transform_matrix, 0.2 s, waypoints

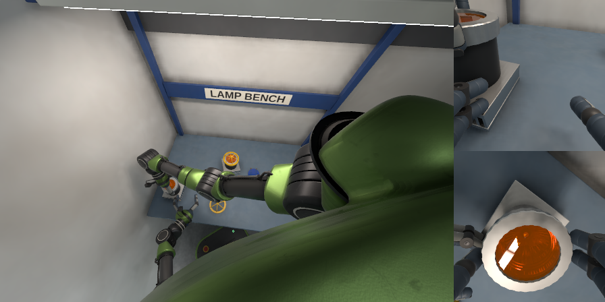R 506 110 118, 9 0 -100, 100 4 9, 87, tips 0 -54 145, 12 49 146, -12 50 146. L 413 55 55, 87 -38 -32, -41 -91 -4, 86, tips 0 52 146, 12 -51 146, -12 -51 147. Base. Camera 92 -32 953, 46 -26 -85, -49 -87 0
right matrix: -0.036 0.995 0.091 0.506 0.999 0.036 0.004 0.110 0.001 0.091 -0.996 0.118; gripper: 0.087; thumb: 0.000 -0.054 0.145; index: 0.012 0.049 0.146; middle: -0.012 0.050 0.146
left matrix: 0.282 -0.410 0.867 0.413 -0.164 -0.911 -0.377 0.055 0.945 -0.036 -0.325 0.055; gripper: 0.086; thumb: 0.000 0.052 0.146; index: 0.012 -0.051 0.146; middle: -0.012 -0.051 0.147
base: 0.000 0.000 0.000

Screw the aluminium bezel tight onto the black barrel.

right matrix: 0.121 0.989 0.090 0.507 0.993 -0.120 -0.012 0.110 -0.001 0.091 -0.996 0.117; gripper: 0.071; thumb: 0.000 -0.040 0.146; index: 0.012 0.042 0.147; middle: -0.012 0.041 0.147
left matrix: 0.318 -0.405 0.857 0.407 -0.139 -0.914 -0.381 0.055 0.938 0.002 -0.347 0.047; gripper: 0.071; thumb: 0.000 0.052 0.145; middle: -0.012 -0.040 0.147
